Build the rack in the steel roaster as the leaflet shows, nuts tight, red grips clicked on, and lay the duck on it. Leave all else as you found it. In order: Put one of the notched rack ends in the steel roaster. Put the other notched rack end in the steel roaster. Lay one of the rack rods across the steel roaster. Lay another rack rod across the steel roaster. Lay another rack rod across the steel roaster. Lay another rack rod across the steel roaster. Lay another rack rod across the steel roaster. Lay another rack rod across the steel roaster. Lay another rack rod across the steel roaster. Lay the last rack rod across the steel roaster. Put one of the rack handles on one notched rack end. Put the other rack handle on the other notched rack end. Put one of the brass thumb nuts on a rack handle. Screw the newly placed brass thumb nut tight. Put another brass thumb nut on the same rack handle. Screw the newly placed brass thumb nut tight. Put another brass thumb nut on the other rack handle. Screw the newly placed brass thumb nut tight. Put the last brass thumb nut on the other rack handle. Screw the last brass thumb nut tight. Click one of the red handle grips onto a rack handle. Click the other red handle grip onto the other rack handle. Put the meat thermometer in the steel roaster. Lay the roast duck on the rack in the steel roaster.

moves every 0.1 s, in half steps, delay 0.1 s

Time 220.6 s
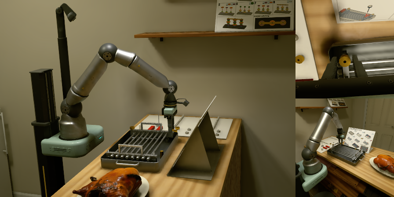C513 R522655721500600500481500402036e446547714

R500500502500396500500
R500500502500396500500
R500500500500394500500
R500500500500394500500
R500500500498396500500e500518462
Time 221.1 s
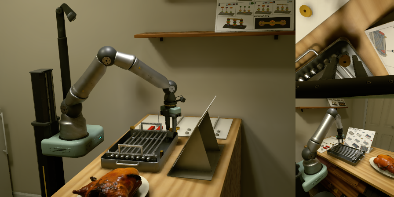C513 R522655721500600500574500433036e446550705

R500502500498396500500
R500502500500394500500
R500500500500394500500
R500500500500396500500
R500500500500396500500
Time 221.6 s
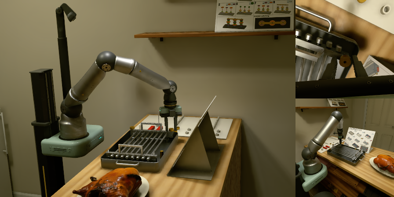C513 R522655721501600500596499527036e445555695

R500500500500394500500e502530460
R500500500500406500500
R500500500500426500500
R500500500500452500500
R500500500500478500500
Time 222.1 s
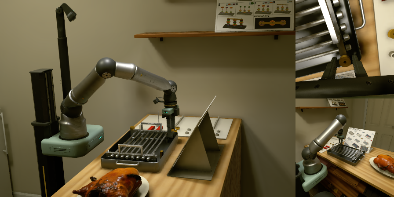C513 R522655721500600500543499590036e446562686

hold
hold
R500502500500502500464
hold
hold
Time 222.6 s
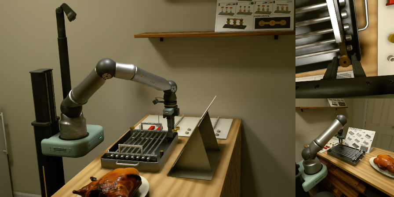C513 R522655721500600500538499592026e446562685

hold
R500502500500512500500
R500502500500536500500
R500502500500562500500
R500502500500586500500
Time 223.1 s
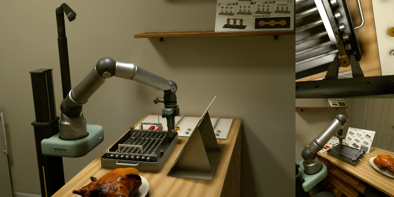C513 R522655721500600500550499587026e446561686

R500502500500598500500e500478528
R500502500500602500500
R500500500500602500500
R500500500500602500500
R500500500500602500500
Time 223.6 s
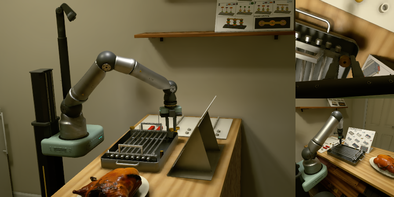C513 R522655721500600500600500504026e446555695

R500500500500602500500
R500500500500602500500e501486533
R500500500498602500500
R498500500498602500500
R498500500500602500500
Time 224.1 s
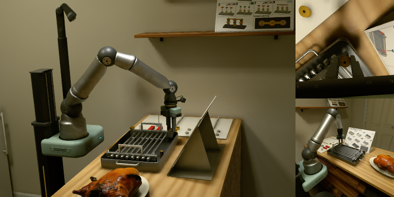C513 R522655721500600500558500419026e446550705

R498500500500602500500
R498500500498602500500
R498500500498602500500e502492527
R498500500500602500500
R498500500500602500500
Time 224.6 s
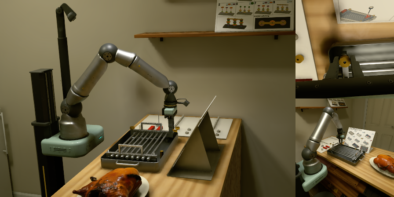C513 R522655721500600500464500407025e446547714

R498500500500602500500
R498500500500602500500
R498500502500602500500
R500500502500602502500
R500500500500602502500
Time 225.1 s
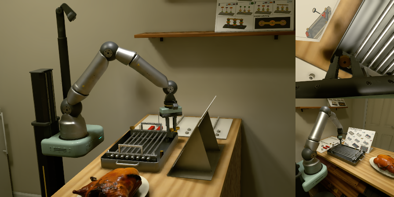C513 R522655721500600500402500478025e447546722

R500500500500592500500
R500500500500574500500
R500500500500550500500
R500500500500524500500
hold
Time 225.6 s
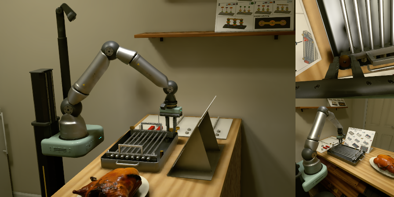C513 R522655721499600500410499543026e448546729

hold
R500500500500516500500
R500500500500530500500e498500502
R500500500500544500500
R498500500500554500500
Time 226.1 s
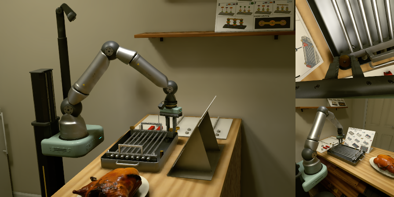C513 R522655721500600500418499557026e448546729

R500500500500558500500
R500500500500560500500
R500500500500550500500
R500500500500536500500
R500500500500520500500
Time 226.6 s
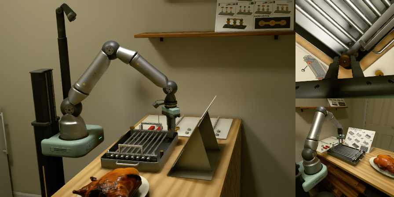C513 R522655721500600501455499589026e448546733

hold
hold
R500500500500500500513
hold
hold
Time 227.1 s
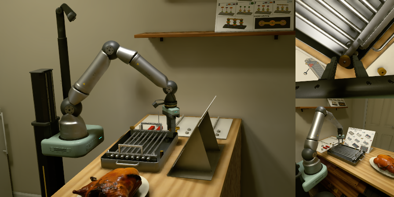C513 R522655721500600500460500592038e448546734

hold
R500494500
R500472502
R502454511500496500504
R508468538500472500500
R516496565500446500500
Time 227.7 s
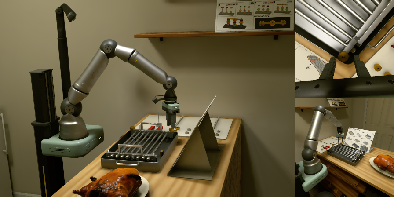C513 R522650722500600500459500591043e446544734

R520512580500434500500
R521516586500432500500
R522518589500430500500
R522520589500430500500e526522512
R520520588500432500500
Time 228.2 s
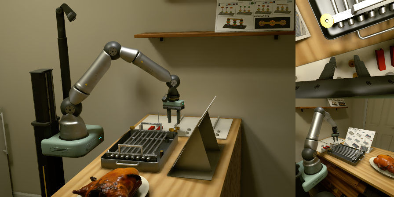C513 R528652746500600500411499545042e450547739

R521518586500432500500
R519518582500436500500
R519516574500442500500
R513512557500456500500
R510508538500470500500
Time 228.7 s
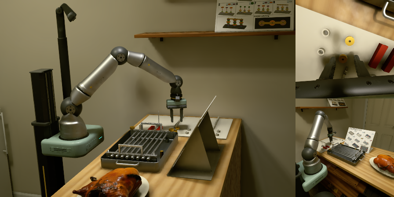C513 R533657768499600500401499486042e457554744

R505504519502484498500
hold
R500500500500500500500
hold
hold
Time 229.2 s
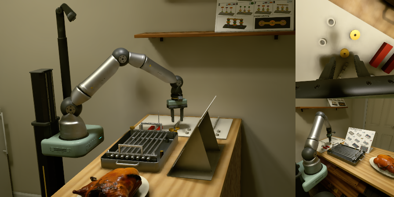C513 R534658772499600500403499476042e459556746

R500516500
R500534500
R500540500
R500536500
R500534500
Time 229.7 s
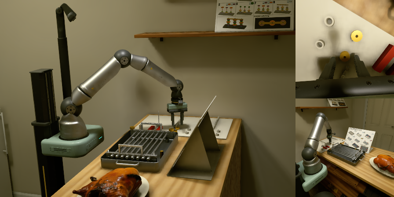C513 R534664772499600500403499476042e461559746

R500528500
R500514500
hold
hold
R500500498500500500460
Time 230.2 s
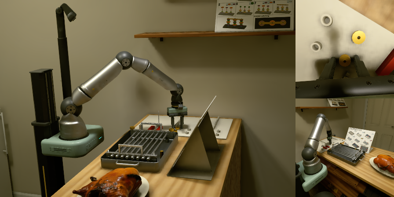C513 R534669772499600500403499476042e463561747

R500500498500500500460
R500500500500500500474
hold
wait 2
R500474500
R498444498
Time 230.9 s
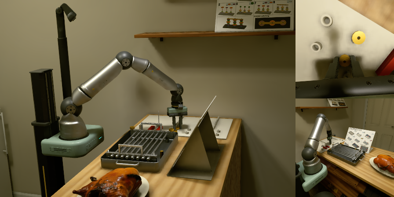C513 R534669772499600500403499476026e463561747

R488420486500498500500
R478412472500494500500
R461424451500484500500e448444459
R448444433500472500500
R442460420500468500500
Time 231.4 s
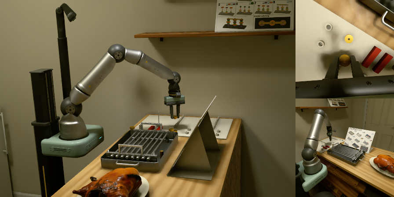C513 R529650766500600500405500470026e453550741

R438468419500470502500
R436472419500470502500
R438472417500470502500
R438472417500470500500
R438476417500470500500
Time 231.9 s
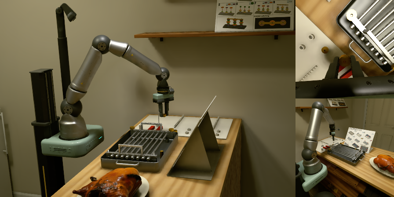C513 R514641745500600500416500445026e435537730

R436478417500470502500
R436480417500470502500
R435484415498470502500
R435488415498470500500
R437492415500470500500
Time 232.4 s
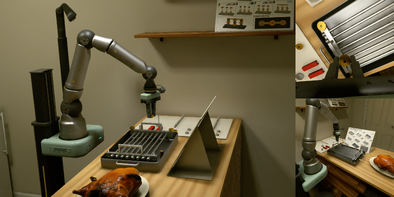C513 R494635720500600500438500422026e417530726

R437494415500468502500
R437498415500468502500
R435502415500468500500
R435504415498468500500
R434508417498468502500
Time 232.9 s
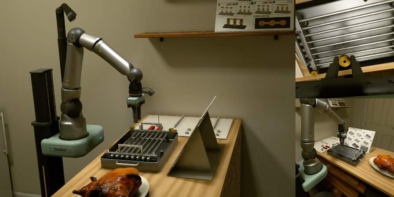C513 R478633698500600500461500408026e406527726

R437510415500468502500
R437512415500470500500
R437514415498470500500
R436512417498468500500
R440512422500470500500
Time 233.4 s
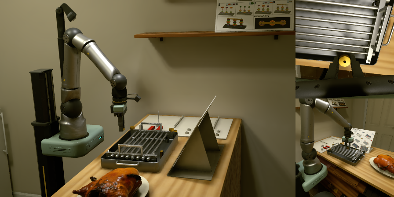C513 R460636674500600500490500401026e402527722

R447512429500474502500
R460508445498480502500
R471506463498486500500
R484502483
R497500495500498500500
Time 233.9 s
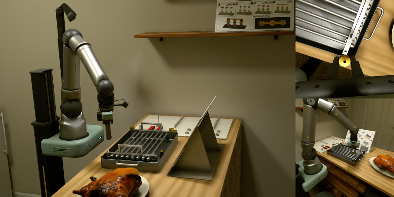C513 R446639656500600500514500401026e403528716

hold
hold
R500516502
R500532502
R500540502
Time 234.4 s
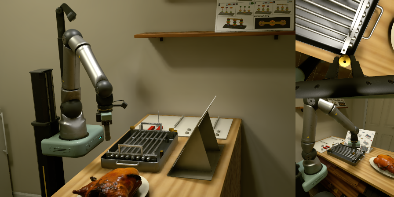C513 R445641655500600500516500401026e403528715

R500540502
R500536502
R500528502
R500516500
hold
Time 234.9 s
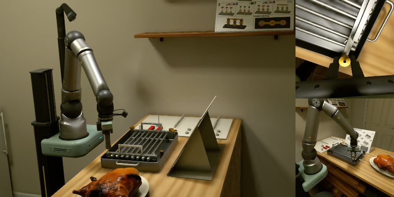C513 R445651655500600500516500401026e406530710

hold
hold
R500500500
R500506500
R500510500
R500510500
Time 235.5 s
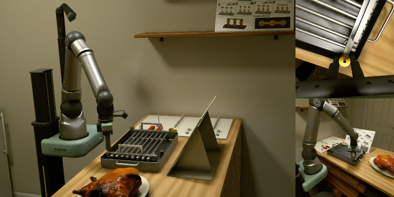C513 R445652655500600500516500401026e407531709

R498510500
R498510500
R500506500
R500500500
hold
hold
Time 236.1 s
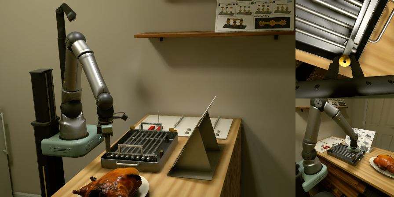C513 R445654655500600500516500401026e408531708

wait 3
R500500500500524502500
R500500500500552500500
R500500500500576500500
R500500500500594500500
R500500500500602500500
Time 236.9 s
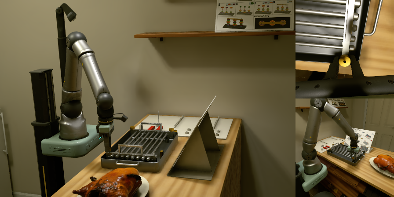C513 R445654655500600500489500401026e409531708

R500500500500602500500
R500500500500602500500
R500500500500602500500
R500500500500602500500
R500500500500604500500
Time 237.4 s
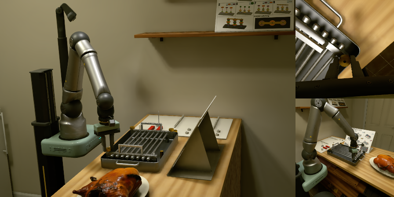C513 R445654655500600500408500462026e412531711

R498500500500604500500
R498500500500602500500
R500500500500602500500
R498500500500604500500
R498500500500604500500
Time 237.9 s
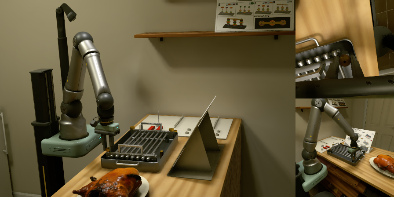C513 R445654655500600500418499557026e416532713

R498500500500604500500
R498500500500602500500
R498500500500602500500
R498500502500602500500
R498500502498600500500
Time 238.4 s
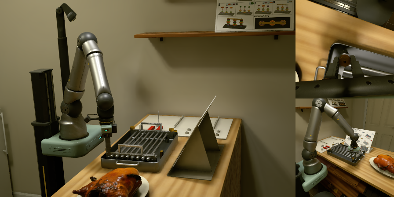C513 R445654655500600501503499600026e421533716

R498500502500584500500
R498498502500562500500
R498498502500534500500
hold
hold
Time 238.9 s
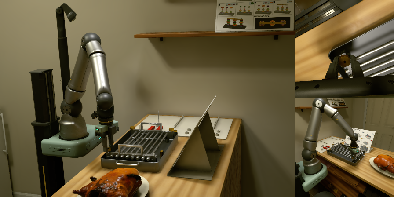C513 R445654655500600500565500576026e425534719

R500500500500500500500
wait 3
R500500500500500500510
R500500500500500500509
hold
hold
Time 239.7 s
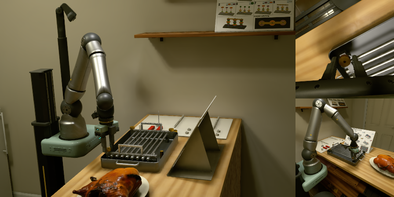C513 R445654655500600500566500575035e425534718

R500500500500498500500
R500500502500478500500
R498500502500454500500
R498500500500428500500
R500498500500406500500
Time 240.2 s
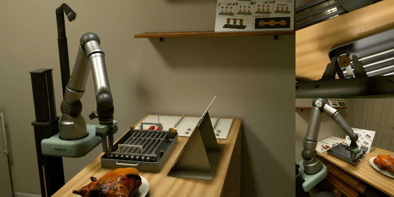C513 R445654655500600500551500586035e424533718

R500498500500398500500
R500500500500396500500
R500500500500394500500
R500500500500394500500
R500500500500394500500
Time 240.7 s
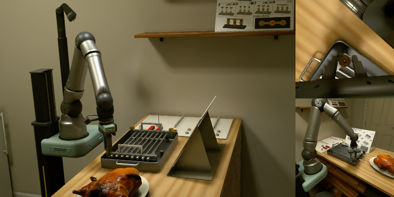C513 R444654655500600500459500591035e418532715

R500500500500396500500
R500500500500396500500
R500500500500394500500
R500500500500394502500
R500500500500396502500
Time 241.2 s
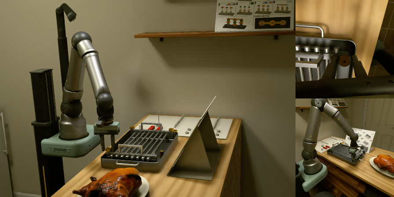C513 R444654655500600500400500502035e414532712

R500500500500396500500
R500500500500394500500
R500500500500394500500
R500500500500394500500
R500500500500396500500
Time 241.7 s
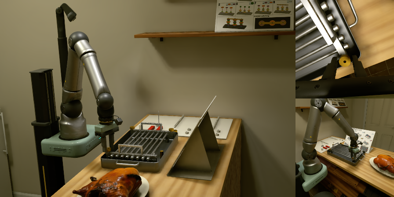C513 R445654655500600500445500416035e411531710

R500500500500396500500
R500500500500394500500
R500500500500394500500
R500500500500394500500
R500500500500394500500
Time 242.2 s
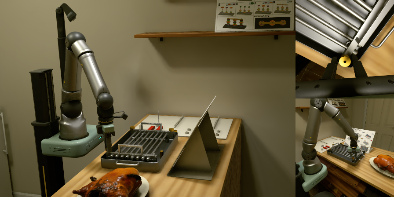C513 R445654655500600500543500409035e408531708

R500500500500396500500
R500500500500396500500
R500500500500394500500
R500500500500396500500
R500500500500412500500
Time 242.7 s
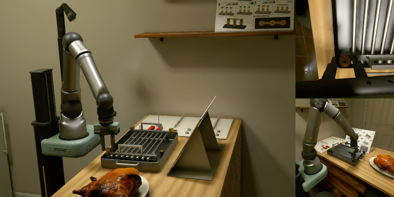C513 R445654655500600500598500479035e404531705

R500500500498432500465
R500502500498460500500
hold
R500502500502518500500
R500502500502546500500
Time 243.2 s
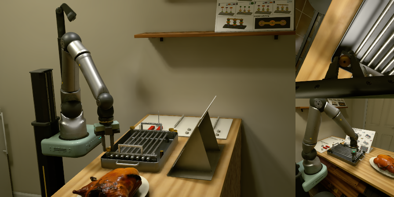C513 R445654655500600500596500529026e403531704

R500502500500574500500
R500502500500594500500
R500502500500604500500
R500502500500608500500
R500502500500608500500
